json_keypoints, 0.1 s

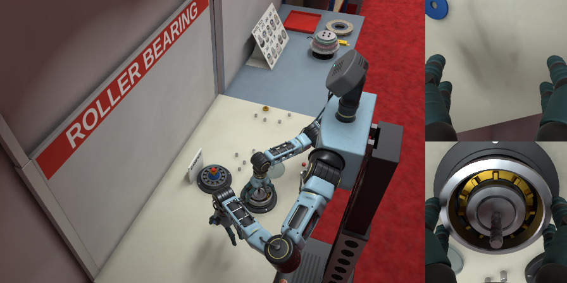R 335 32 45, 0 0 -100, 72 69 0, 112, tips 19 -69 129, 19 68 130, -19 68 130, -19 -69 129. L 375 340 174, 0 0 -100, -92 39 0, 112, tips 19 66 131, 19 -66 131, -19 -66 131, -19 66 131. Base. Camera 49 1047 1499, 31 -62 -72, -92 -40 -5
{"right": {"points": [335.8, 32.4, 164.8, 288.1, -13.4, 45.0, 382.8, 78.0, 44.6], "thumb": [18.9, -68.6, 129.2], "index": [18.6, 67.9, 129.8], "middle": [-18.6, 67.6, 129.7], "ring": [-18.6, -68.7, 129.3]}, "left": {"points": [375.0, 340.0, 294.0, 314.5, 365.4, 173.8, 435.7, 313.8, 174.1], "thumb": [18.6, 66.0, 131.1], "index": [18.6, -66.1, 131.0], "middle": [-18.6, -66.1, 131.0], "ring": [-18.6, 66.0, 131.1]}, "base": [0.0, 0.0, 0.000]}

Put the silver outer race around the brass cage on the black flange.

{"right": {"points": [335.7, 32.3, 160.3, 290.3, -11.3, 40.4, 380.6, 75.8, 40.2], "thumb": [18.6, -37.1, 135.8], "index": [19.6, 15.9, 133.8], "middle": [-17.6, 19.9, 133.6], "ring": [-17.6, -25.7, 135.3]}, "left": {"points": [374.7, 339.7, 294.1, 314.2, 365.2, 174.0, 435.4, 313.7, 174.2], "thumb": [18.6, 66.1, 131.0], "ring": [-18.6, 66.1, 131.0]}, "base": [-0.1, -0.1, 0.000]}
